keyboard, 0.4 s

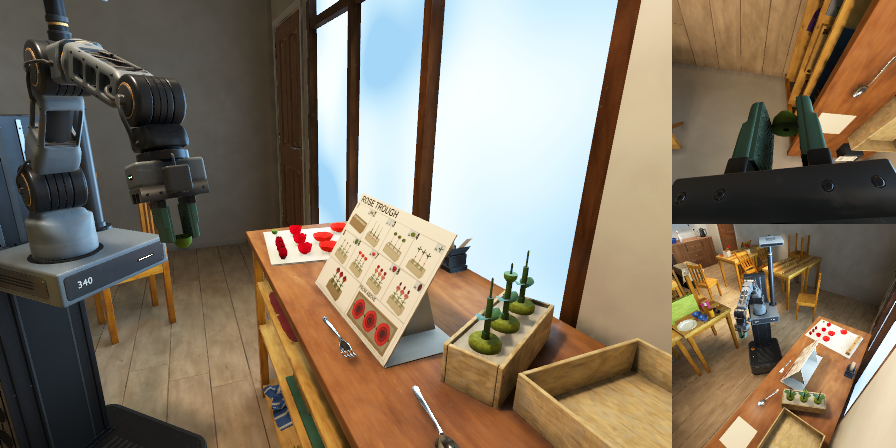R -231 175 547, 16 97 -16, 73 0 68, 24. Base. Camera 500, 0 28 96, 100 0 0

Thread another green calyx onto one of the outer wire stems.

> d1 w1 x23 B 44 0 0.0
